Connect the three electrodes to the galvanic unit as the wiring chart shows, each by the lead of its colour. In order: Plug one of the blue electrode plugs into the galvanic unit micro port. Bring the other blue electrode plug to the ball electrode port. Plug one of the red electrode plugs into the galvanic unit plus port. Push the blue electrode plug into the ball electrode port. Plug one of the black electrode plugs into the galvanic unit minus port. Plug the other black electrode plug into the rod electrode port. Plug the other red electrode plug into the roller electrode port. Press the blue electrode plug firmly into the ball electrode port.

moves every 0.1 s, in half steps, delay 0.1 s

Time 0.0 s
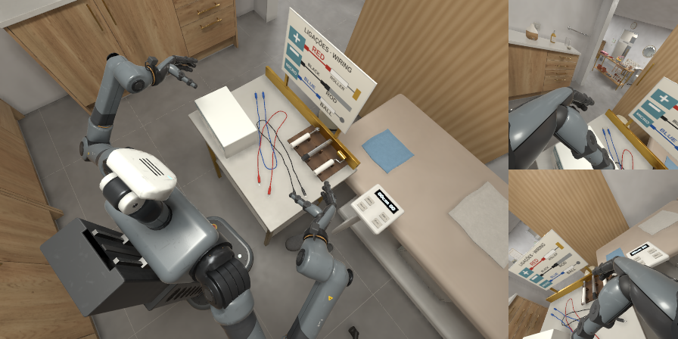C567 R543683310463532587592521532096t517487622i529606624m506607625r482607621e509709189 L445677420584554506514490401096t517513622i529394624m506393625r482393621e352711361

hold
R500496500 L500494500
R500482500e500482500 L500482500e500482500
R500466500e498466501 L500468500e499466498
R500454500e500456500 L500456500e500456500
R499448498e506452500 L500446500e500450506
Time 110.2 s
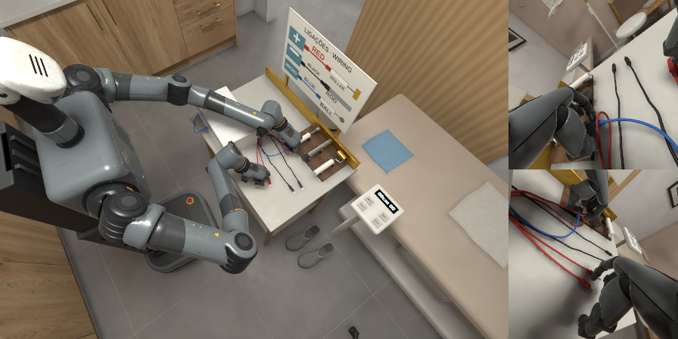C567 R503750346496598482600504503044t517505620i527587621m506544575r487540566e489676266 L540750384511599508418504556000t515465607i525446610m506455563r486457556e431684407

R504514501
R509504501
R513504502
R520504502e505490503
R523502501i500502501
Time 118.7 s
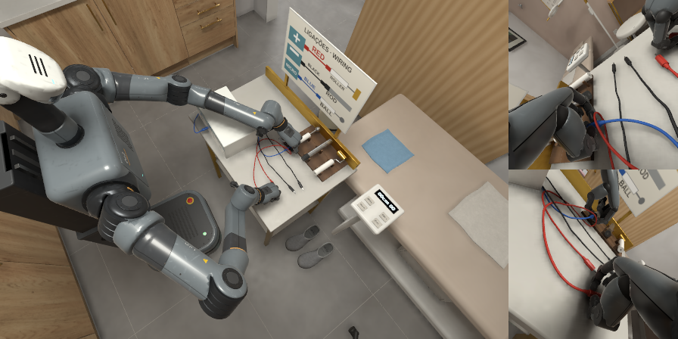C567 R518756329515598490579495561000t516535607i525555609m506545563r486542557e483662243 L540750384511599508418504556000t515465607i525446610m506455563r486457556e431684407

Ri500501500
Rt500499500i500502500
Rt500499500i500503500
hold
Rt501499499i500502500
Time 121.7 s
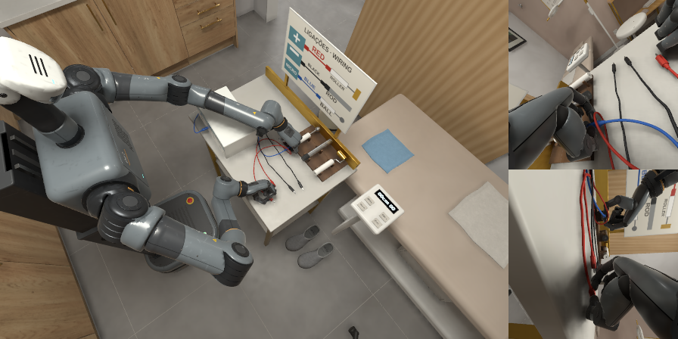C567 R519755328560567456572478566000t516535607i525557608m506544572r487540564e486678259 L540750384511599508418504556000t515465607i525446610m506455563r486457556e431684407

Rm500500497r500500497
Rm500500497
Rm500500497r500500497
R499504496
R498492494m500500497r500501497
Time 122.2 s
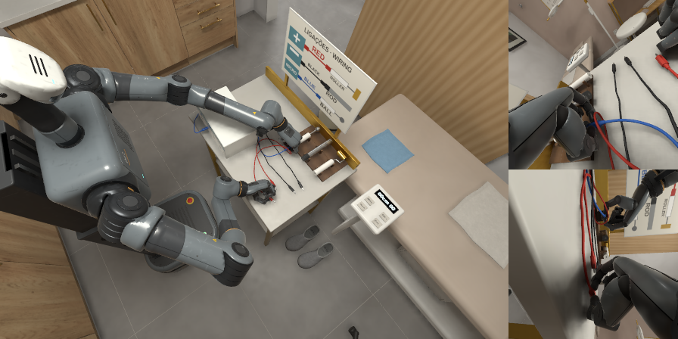C567 R519755328560567456572478566000t515535607i525557608m506544568r487540561e486678259 L540750384511599508418504556000t515465607i525446610m506455563r486457556e431684407

R494478494498496501500
R485470492498488501500t504513494i499489494m500500497r500501498
R474474489501478502500t503508496i499493496m500501498r500501498e498462467
R466480485501470502500t503506497i499494497m500501498e493458458
R459482483501466502500r500501499e490456453
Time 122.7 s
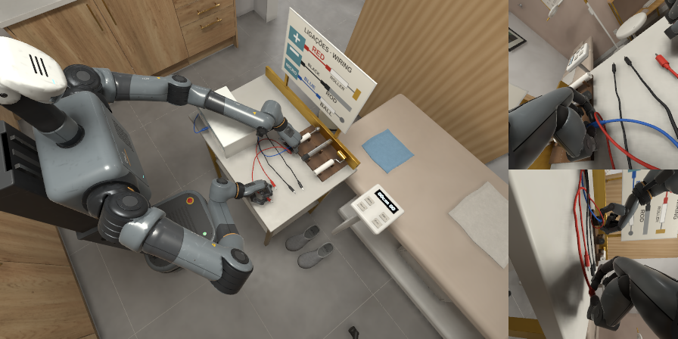C567 R515749326563567461566479572000t515535607i525557609m506544564r487542557e486672253 L540750384511599508418504556000t515465607i525446610m506455563r486457556e431684407

R447486485501464504500t503508496i499492496
R442486488501464504500t503510495i499491495
R443490492501464502500t503511494i499490494
R446496495501464502500t503513493i499488493
R444498500501464502500t504514492i499487492
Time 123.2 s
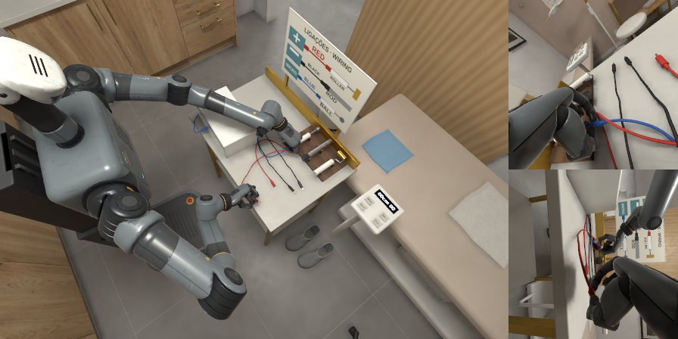C567 R501745323572568484539480590000t516535608i525557609m506545563r486543556e482662241 L540750384511599508418504556000t515465607i525446610m506455563r486457556e431684407

R440498504501462502500t504515492e489478485
R437500507500462500500t504516492i499486492
R435500507500462500500
R436500509501464502500
R436502511501464502500
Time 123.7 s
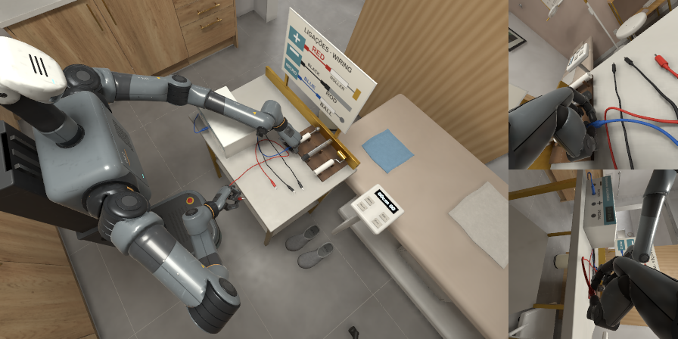C567 R484744325573568509506480598000t515536608i525557609m506545563r486543556e478657236 L540750384511599508418504556000t515465607i525446610m506455563r486457556e431684407

R438502515501464502500e488500487
R436502517501462502500
R436500522501462502500
R435500526501462502500
R437500532501464502500
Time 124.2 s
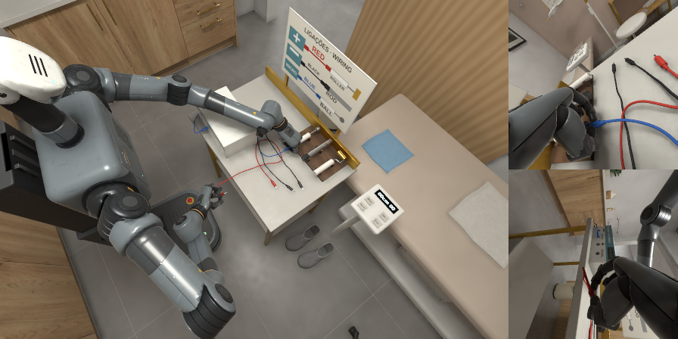C567 R466744329565568533473480594000t515536608i525557609m506545563r486543556e477657234 L540750384511599509418504556000t515465607i525446610m506455563r486457556e431683407

R440500535501464502500
R443500540501462502500
R449500545501464502500e528512537
R454500554501474502500e529528548
R461498564501484502500t505513493i499487492e526540551
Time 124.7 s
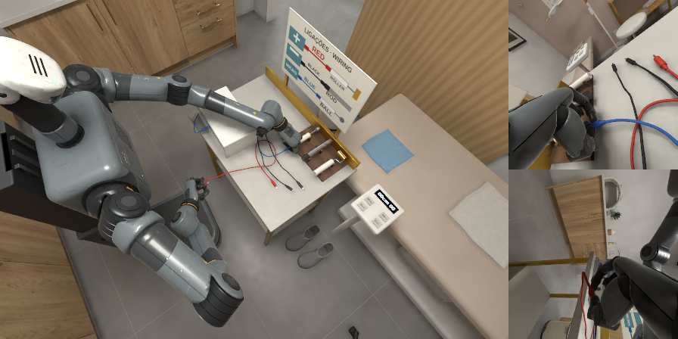C567 R449744339550568553443480580000t515536608i525557609m506545563r486543556e481660241 L540750384511599509418504556000t515465607i525446610m506455563r486457556e431683407

R468498573t505512493i499489493e521550556
R476498578t505513493i499487492e518554566
R485496582498502501500t505515492i499486491
R492494584498506501500t505515491
R500492582500510500500
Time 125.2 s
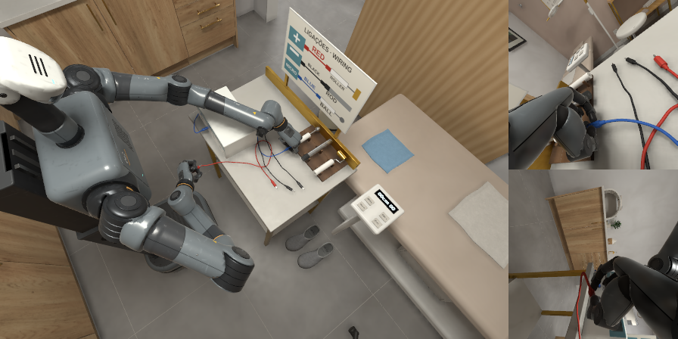C567 R440744359546569556438480576000t515536608i525557609m506545563r486543556e487673257 L540750384511599508418504556000t515465607i525446610m506455563r486457556e431684407

R505490578500514500500e506534574
R513488576500520500500e502530575
R516486573500524500500e495530573
R518484572500526500500
R519484568499524498500
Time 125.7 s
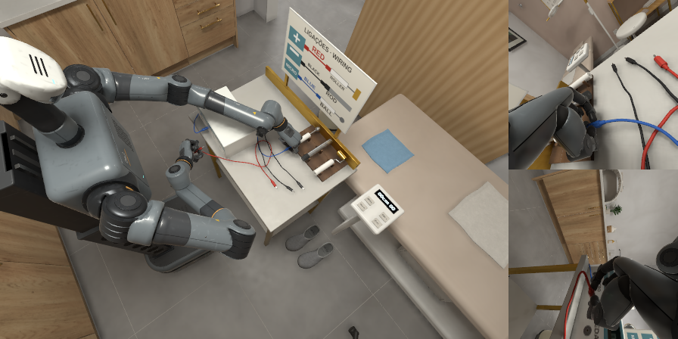C567 R442741380553569549449480584000t515536608i525557609m506545563r486543556e488683277 L540750384511599508418504556000t515465607i525446610m506455563r486457556e431684407

R518488551499520498500
R513492536500514500500
R508496519
Rt505511494i499489494
Rt504507496i499493496
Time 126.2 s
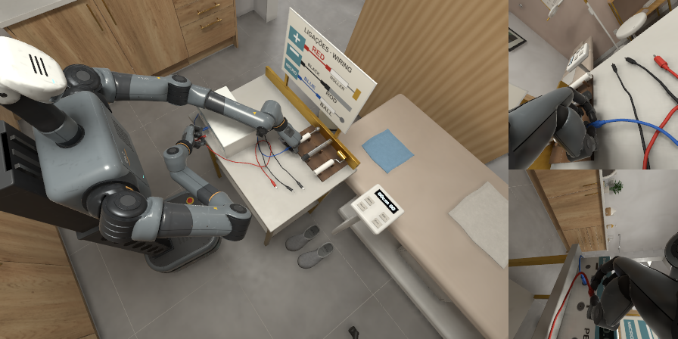C567 R445738392560569540462480591000t515536608i525557609m506545563r486543556e485688288 L540750384511599508418504556000t515465607i525446610m506455563r486457556e431684407

hold
hold
hold
hold
R504502501
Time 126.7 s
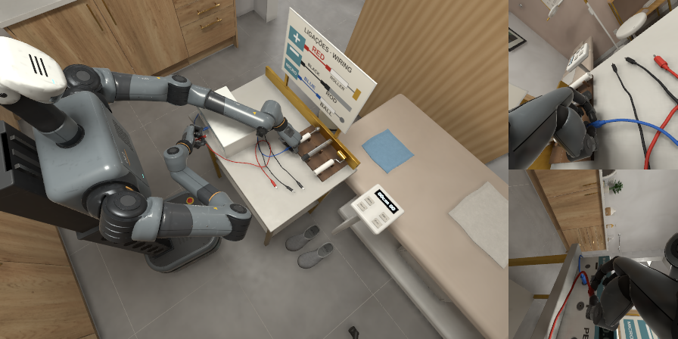C567 R445738392560569540462480590000t517535608i525557609m506545563r486543556e485688288 L540750384511599508418504556000t515465607i525446610m506455563r486457556e431684407

hold
hold
R500502500
R502512501502498499500t503509495
R507522502502496499500i499492496
R511530503502494499500e501498498
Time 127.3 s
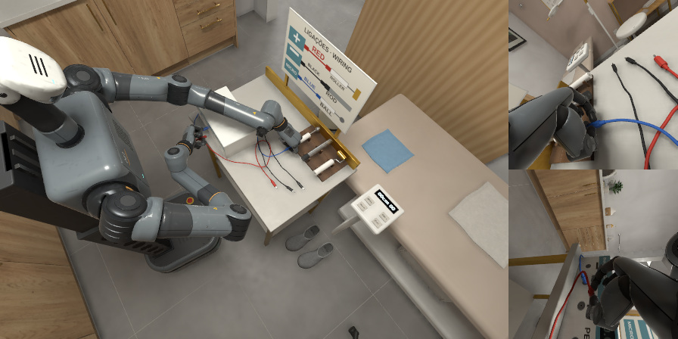C567 R445739392560568541462480590000t517535608i525557609m506545563r486543556e485688287 L540750384511599508418504556000t515465607i525446610m506455563r486457556e431684407

R511532503502492499500
R511526503500494500500
R509518503
R506508505
hold
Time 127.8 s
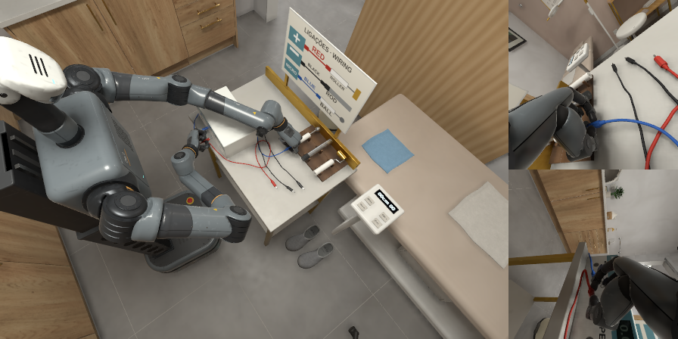C567 R448746393559568544458479588000t517535608i525557609m506545563r486543556e485688286 L540750384511599508418504556000t515465607i525446610m506455563r486457556e431684407

hold
hold
R504502499
R506502500
R507502502
R509500503
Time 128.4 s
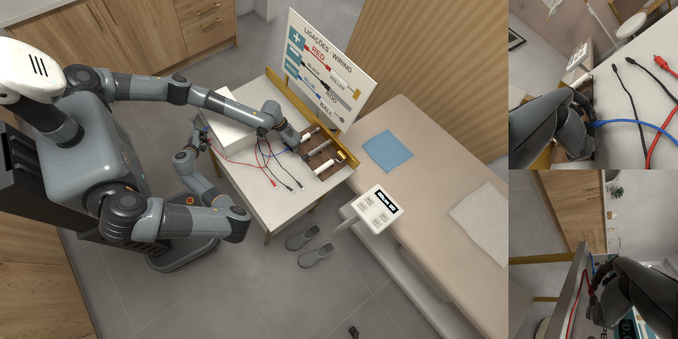C567 R449746394559568544458479588000t517535608i525557609m506545563r486543556e485688286 L540750384511599508418504556000t515465607i525446610m506455563r486457556e431684407

R510500505
R508500506
R507500504
R509500503
R509500503t502510494i499491495
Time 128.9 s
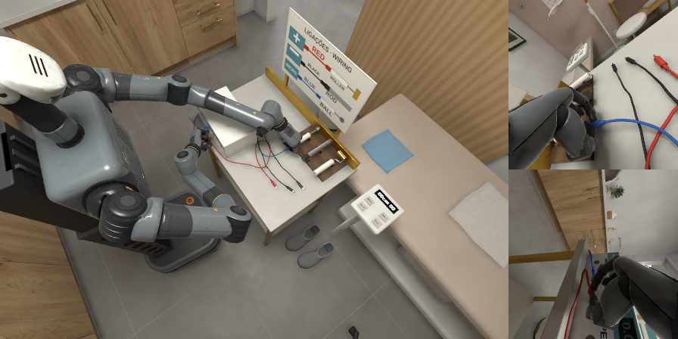C567 R450746394558568544457479588000t517535608i525557609m506545563r486543556e486688286 L540750384511599508418504556000t515465607i525446610m506455563r486457556e431684407

R510500505t502512494i499490494
R510502505t502514493i499488493
R512502507t503516492i499487492
Rt504517491i499485491
Rt504519489i499484489
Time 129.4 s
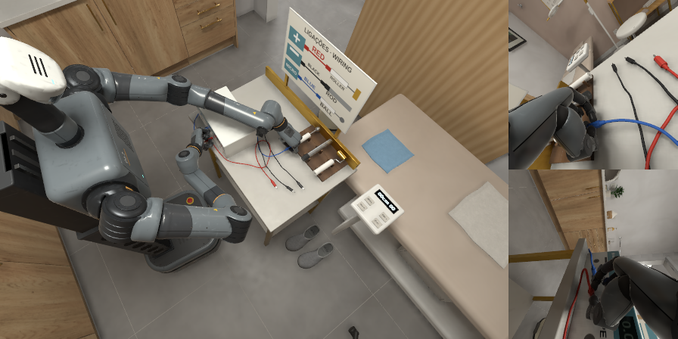C567 R451746395558568544457479588000t517535608i525557609m506545563r486543556e486687286 L540750384511599509418504556000t515465607i525446610m506455563r486457556e431684407

hold
hold
R502500501
hold
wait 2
R502500499
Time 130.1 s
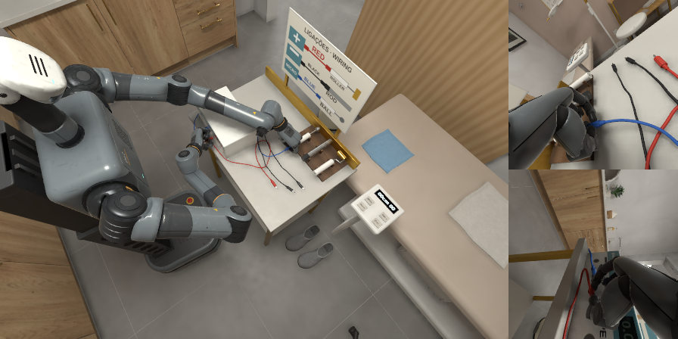C567 R451746395559568544458479588000t517535608i525557609m506545563r486543556e486687286 L540750384511599508418504556000t515465607i525446610m506455563r486457556e431684407

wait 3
Rt503513493i499488493
Rt501504498i500496498
Rt500499500i500501500
Rt500498500i500502500
Rt500497500i500503500
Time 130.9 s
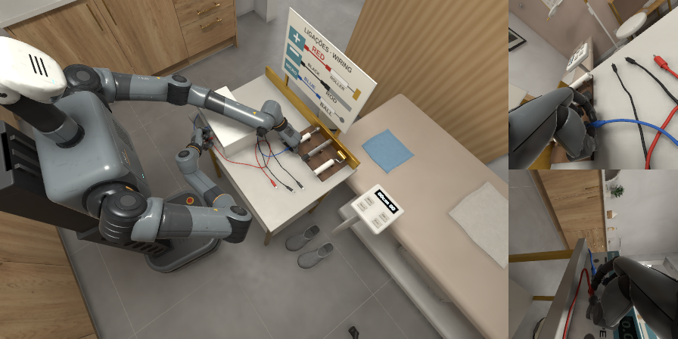C567 R451746395559568544458479588000t516535608i525557609m506545563r486543556e486687286 L540750384511599508418504556000t515465607i525446610m506455563r486457556e431684407

Rt500497500
R501502502t500498500
Ri500501500m500499505r500498505
R498502499t501500500m500500506r500499505
R487504491m500500506r500499505
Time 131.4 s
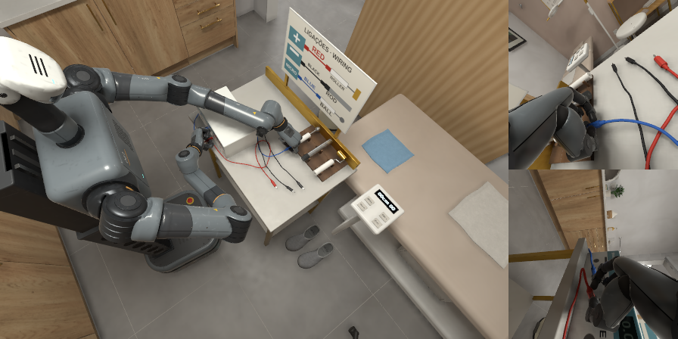C567 R451746395559568544458479588004t516532608i525560609m506544565r487541558e486687286 L540750384511599508418504556000t515465607i525446610m506455563r486457556e431684407

R477508486m500500506r500499506
R473508485m500500505r500499505
R475508487m500499505r500499504
R485506492m500500503r500500502
hold
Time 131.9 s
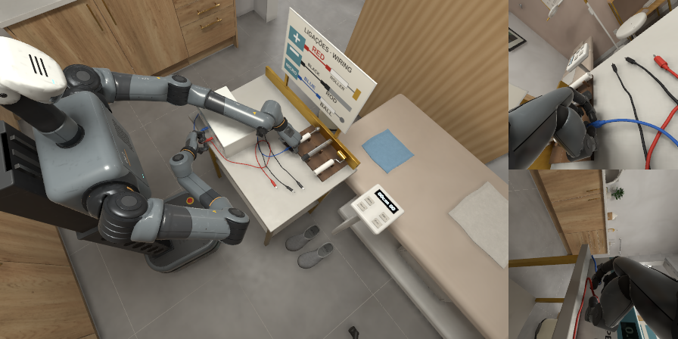C567 R445748392558568544458479588004t517532608i525560609m506544574r487540566e484691285 L540750384511599508418504556000t515465607i525446610m506455563r486457556e431684407

Rr500500501
hold
Rt500503500i500496500
Rt500505500i499495500
Ri500495500
Rt500504500i500495500
Rt500503500i500495500
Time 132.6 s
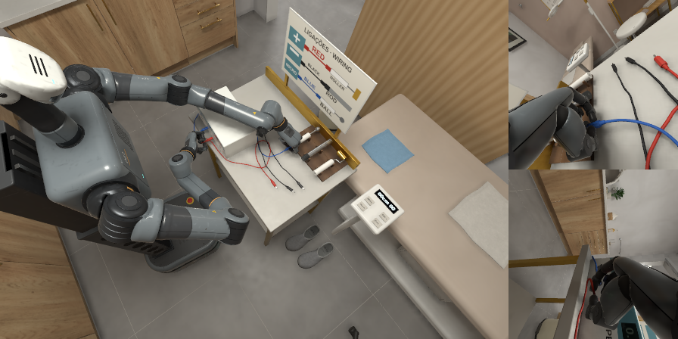C567 R445748392559568544458479588000t517536608i525556609m506544575r487540567e483691285 L540750384511599508418504556000t515465607i525446610m506455563r486457556e431684407

Rt500503500i500495499
Rt500504500i500494499
Rt500505499
Rt500502498i500497498
Rt501506497i500494496m500500498r500500498
Rt501509495i499491494m500500497r500500497
hold
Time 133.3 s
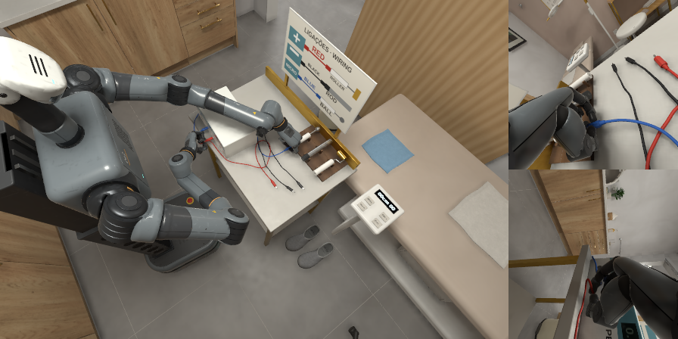C567 R445748392559568544458479588000t518538608i524551609m506544575r487540566e483691285 L540750384511599508418504556000t515465607i525446610m506455563r486457556e431684407

Rm500500497r500500497
R501500502m500500497r500500497
R503500503m500500497
R514500510m500500497r500500497
R523500514m500500497e508488506
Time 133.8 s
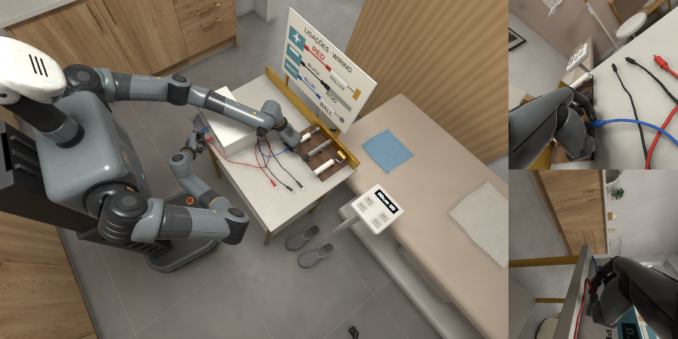C567 R445748392558568544457479588000t518539607i524550609m506544569r487540561e483691285 L540750384511599508418504556000t515465607i525446610m506455563r486457556e431684407

R522500512m500500497r500500497
Rm500500497r500501497
Rm500500497
hold
Rm500501498r500501499
R517500507r500502499
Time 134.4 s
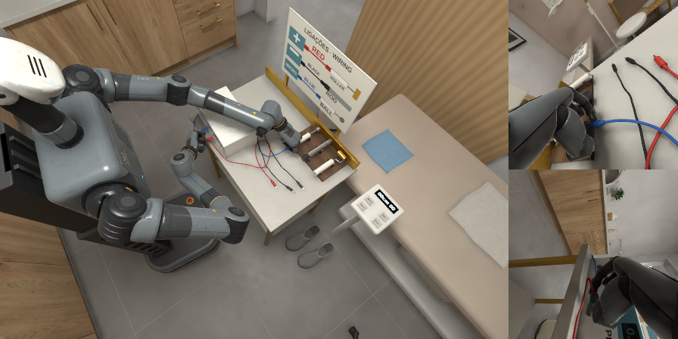C567 R446748393558568545457479588000t518539606i524549607m506544564r487541557e484690286 L540750384511599509418504556000t515464607i525446610m506455563r486457556e431684407

R511500503
R506502500
R504502501
R507500504
R517500509
